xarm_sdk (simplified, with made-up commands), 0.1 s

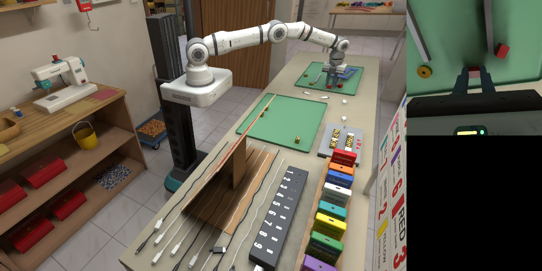R 660 462 29, 0 0 -100, 99 -11 0, 21. Base. Camera 737 -964 642, -47 65 -59, 84 53 -9
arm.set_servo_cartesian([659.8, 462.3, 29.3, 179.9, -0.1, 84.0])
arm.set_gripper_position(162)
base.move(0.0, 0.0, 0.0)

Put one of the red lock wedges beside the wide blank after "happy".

arm.set_servo_cartesian([662.9, 452.9, 51.6, 179.9, -0.1, 84.0])
arm.set_gripper_position(86)
base.move(0.1, 0.0, 0.0)
